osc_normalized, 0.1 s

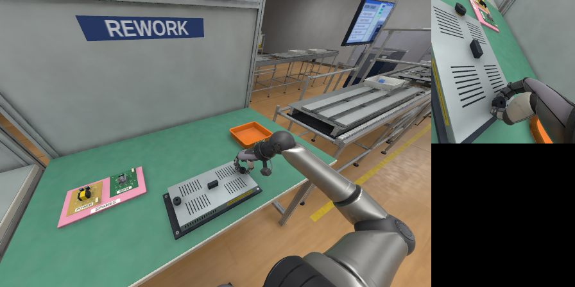R 404 -313 865, -1 0 -100, 90 43 -1, 18, tips 14 25 104, 20 56 105, 5 55 104, -8 34 50. Base. Camera 125 -43 1307, 68 -36 -63, -47 -88 0

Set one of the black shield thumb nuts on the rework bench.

[0.000, 0.000, 0.000, 0.002, -0.001, 0.206, 0.93, 0.000, 0.000, 0.000, 0.000, 0.000, 0.000, 0.000, 0.000, 0.000, 0.000, 0.000, 0.000, 0.000, 0.000, 0.000]
